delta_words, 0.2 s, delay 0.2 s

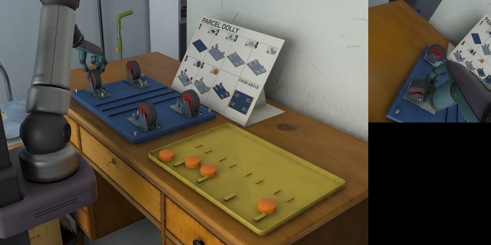R -332 564 1560, 0 100 1, 82 -1 58, 20, tips 15 29 124, 24 65 125, 6 65 125, -10 42 56, -22 42 51. Base. Camera 661, 0 44 90, 100 0 0

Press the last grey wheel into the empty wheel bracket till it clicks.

R left 1 down 8 near 1 tipaway 0 close 15t503523492i499487496m499489496r500500500l501499501 B500500500
